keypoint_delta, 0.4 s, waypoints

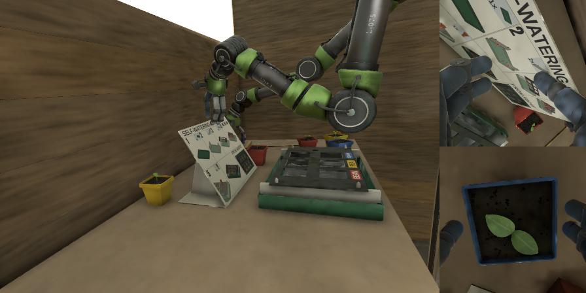R 45 269 1285, -2 98 17, 99 0 15, 99, tips 0 -59 146, 12 57 147, -12 57 147. L -35 83 837, -21 94 27, -42 -34 84, 41, tips 0 29 145, 12 -28 147, -12 -28 147. Base. Camera 356, -2 22 98, 100 9 0

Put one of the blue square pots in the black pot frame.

R501504499494501500503501502t500500500i500500500m500500500 L500500500498499504502502496t500500500i500500500m500500500 B500500500
